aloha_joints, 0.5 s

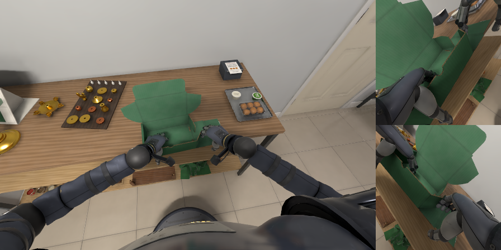R joints -3 41 -30 120 13 -46 25, 438 -165 839, 21 9 -97, 89 39 23, 60, tips 15 9 125, 21 84 125, 4 84 125, -12 85 122, -27 87 109. L joints 27 33 -67 111 7 -61 50, 444 50 812, 8 -3 -100, -91 40 -8, 96, tips 15 12 123, 21 -106 124, 4 -107 125, -12 -107 122, -28 -103 103. Torso joints 760. Base. Head -10 55. Camera 116 -13 1461, 57 -10 -82, -17 -98 0
[0.475, 0.580, -1.177, 1.935, 0.114, -1.072, 0.880, 1.00, 0.015, 0.012, 0.123, 0.021, -0.106, 0.124, 0.004, -0.107, 0.125, -0.012, -0.107, 0.122, -0.028, -0.103, 0.103, -0.058, 0.711, -0.527, 2.100, 0.233, -0.808, 0.438, 0.62, 0.015, 0.009, 0.125, 0.021, 0.084, 0.125, 0.004, 0.084, 0.125, -0.012, 0.085, 0.122, -0.027, 0.087, 0.109, 0.760, 0.000, 0.000, 0.000, -0.174, 0.961]

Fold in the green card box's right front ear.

[0.497, 0.564, -1.188, 1.878, 0.200, -1.087, 0.847, 1.00, 0.015, 0.012, 0.123, 0.021, -0.107, 0.124, 0.005, -0.102, 0.127, -0.012, -0.107, 0.122, -0.028, -0.104, 0.102, 0.114, 0.476, -0.654, 2.100, 0.153, -1.243, 0.474, 0.63, 0.015, 0.009, 0.125, 0.021, 0.084, 0.125, 0.004, 0.085, 0.125, -0.012, 0.086, 0.122, -0.028, 0.088, 0.109, 0.759, 0.000, 0.000, 0.001, -0.174, 0.961]
